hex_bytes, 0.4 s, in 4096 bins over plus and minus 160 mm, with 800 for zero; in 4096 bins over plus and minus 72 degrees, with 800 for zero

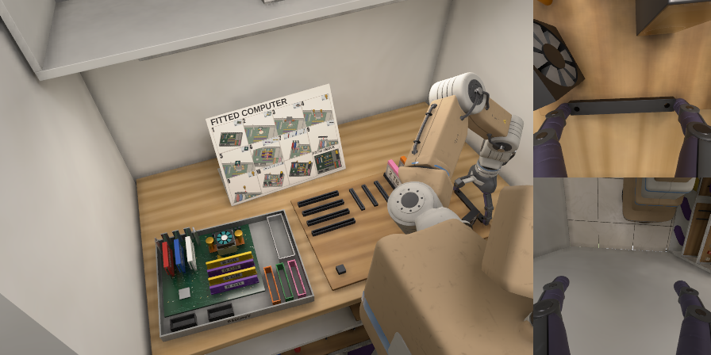R 759 626 93, 0 100 0, -30 0 95, 126, tips 0 -74 146, 0 74 147. L 542 982 755, 0 100 0, -30 0 95, 126, tips 0 71 147, 0 -71 147. Base. Camera 1006, -6 73 68, 100 9 0

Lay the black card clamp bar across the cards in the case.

7FB80180280080080000080080080080080080087C83D5C08028027DC1EE800800800800800800800800800
